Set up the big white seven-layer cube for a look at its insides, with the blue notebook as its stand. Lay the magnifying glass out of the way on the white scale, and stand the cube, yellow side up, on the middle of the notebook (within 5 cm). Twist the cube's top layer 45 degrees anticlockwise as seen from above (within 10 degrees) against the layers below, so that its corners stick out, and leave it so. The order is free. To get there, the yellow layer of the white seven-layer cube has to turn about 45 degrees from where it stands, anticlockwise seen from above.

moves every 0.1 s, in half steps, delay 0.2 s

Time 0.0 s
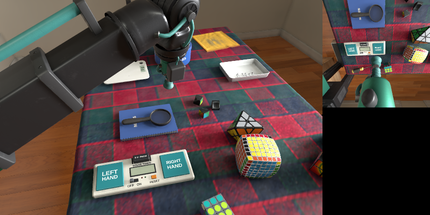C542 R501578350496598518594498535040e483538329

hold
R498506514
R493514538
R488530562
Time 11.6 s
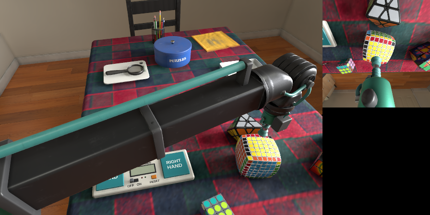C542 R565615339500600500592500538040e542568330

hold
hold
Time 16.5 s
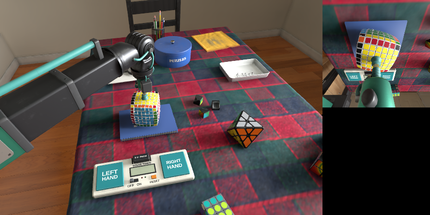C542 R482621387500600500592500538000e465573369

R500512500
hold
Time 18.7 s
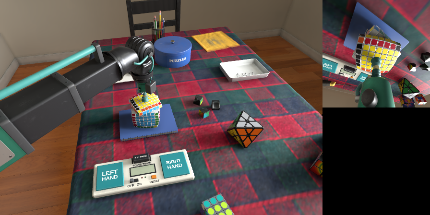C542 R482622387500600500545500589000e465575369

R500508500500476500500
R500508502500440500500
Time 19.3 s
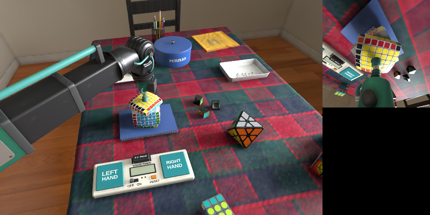C542 R482622387500600500522500598000e465575369

hold
R500506500500502500530
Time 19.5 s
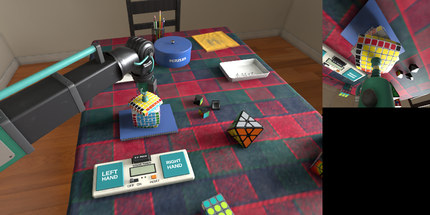C542 R482622387500600500527500596000e465575369

R500502500
R500488500
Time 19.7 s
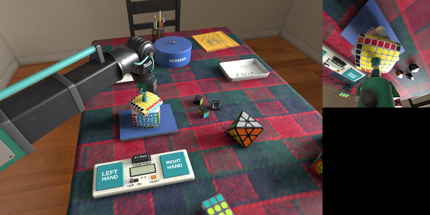C542 R482622387500600500527500596000e465575369

R500468500
R500444502504500498500
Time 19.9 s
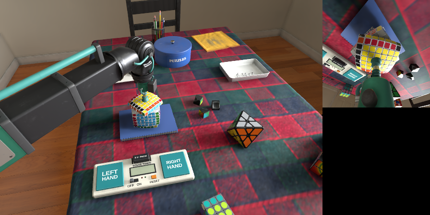C542 R482621387500600500528500596040e465574369

R502432502508500492500
R502438502516500484500
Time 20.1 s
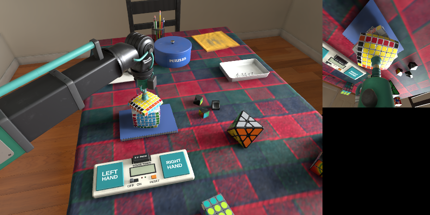C542 R482616388501600501528499596040e465569368

R502452502525500479500
R502462502529500477500
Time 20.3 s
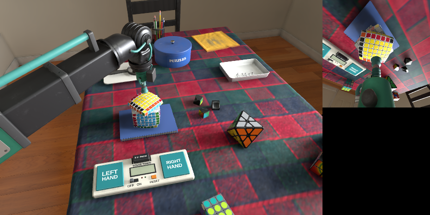C542 R482609388506600507528492596040e463563366

R502466502529500475500
R502466502529500475500
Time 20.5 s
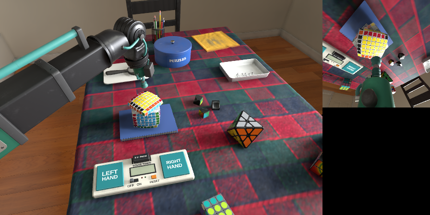C542 R482604388515597517526479594040e459561361

R502466502529500475500
R504468504529500475500
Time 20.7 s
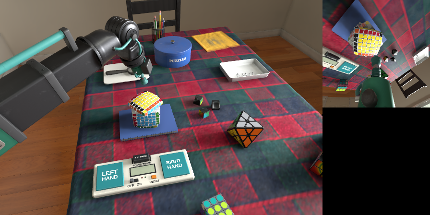C542 R483602388522594525524470592040e457560359

R504468504529500475500
R504466504529500475500
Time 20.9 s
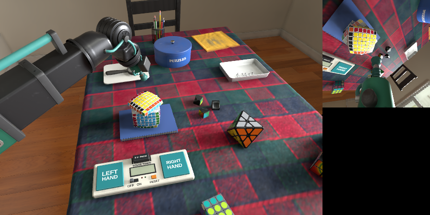C542 R483597389532587537520455587040e451559352

R504466504527500475500
R504466506527500477500
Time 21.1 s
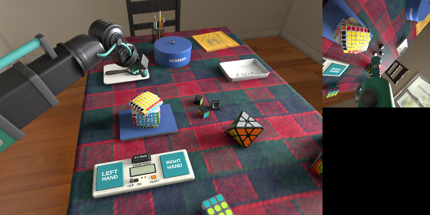C542 R483594389538581544517447583040e449559350

R504466506525500479500
R508464506518500482500
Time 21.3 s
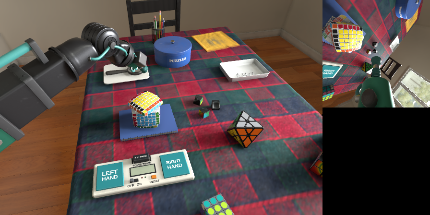C542 R484590390547570553510436576040e445560346

R508464508512500488500
R506478506506500494500
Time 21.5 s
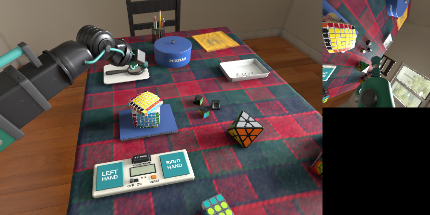C542 R485586390552563558505430571040e443560344

hold
R500500500
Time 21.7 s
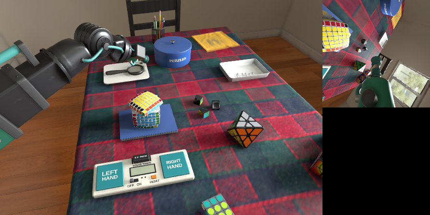C542 R485583391553560560504428569040e443559344

hold
hold
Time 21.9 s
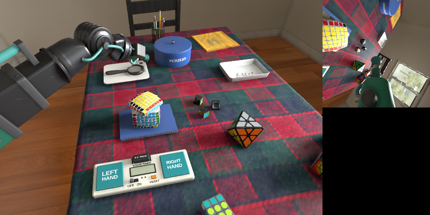C542 R485583391553560560503428569040e443558344

hold
hold
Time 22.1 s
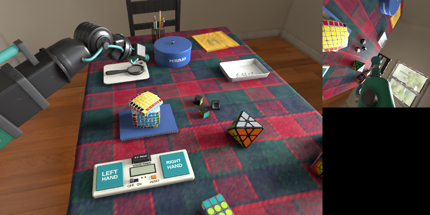C542 R485583391553560560503428569040e443558344

hold
hold
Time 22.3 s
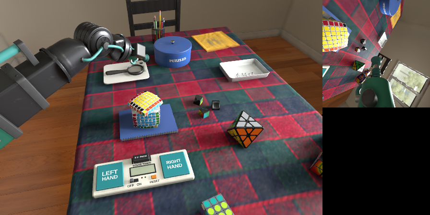C542 R485583391553560560503428569040e443558344

hold
hold
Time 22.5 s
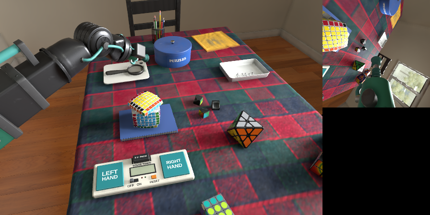C542 R485583391553560560503428569040e443559344

done
